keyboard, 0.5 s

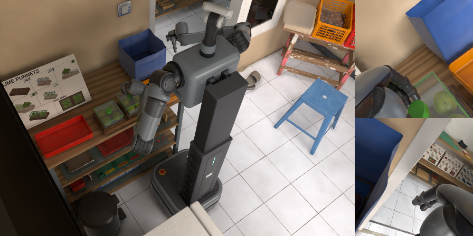R 83 1588 1673, 3 100 -8, -32 9 94, 96, tips 17 -13 122, 29 104 124, 6 107 125, -13 40 67. L -156 1589 1250, 2 100 2, 57 1 -82, 28, tips 17 -24 123, 26 -69 125, 6 -67 124, -14 -43 57. Base. Camera 1726, 6 82 57, 100 -7 0

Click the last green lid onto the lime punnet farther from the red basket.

L> d5 f14 s2 k1 l4 x14
